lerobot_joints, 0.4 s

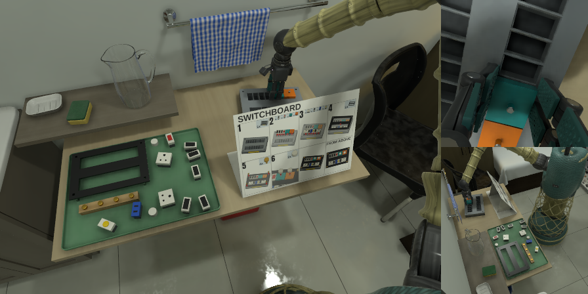R joints 149 51 -16 92 -43 -47 -49, 615 -729 63, -1 0 -100, 60 -80 0, 46. Torso joints 560. Base. Camera 367 64 800, 31 -47 -82, -83 -55 0
{"j1.pos": 149.0, "j2.pos": 50.5, "j3.pos": -15.9, "j4.pos": 91.8, "j5.pos": -43.4, "j6.pos": -46.6, "j7.pos": -49.0, "grip.pos": 41, "t1.pos": 560.5, "forward.pos": 0.0, "left.pos": 0.0, "turn_left.pos": 0.0}

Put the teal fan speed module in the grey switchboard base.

{"j1.pos": 149.5, "j2.pos": 50.8, "j3.pos": -16.1, "j4.pos": 91.9, "j5.pos": -43.2, "j6.pos": -46.5, "j7.pos": -49.2, "grip.pos": 51, "t1.pos": 559.9, "forward.pos": 0.0, "left.pos": 0.0, "turn_left.pos": 0.0}
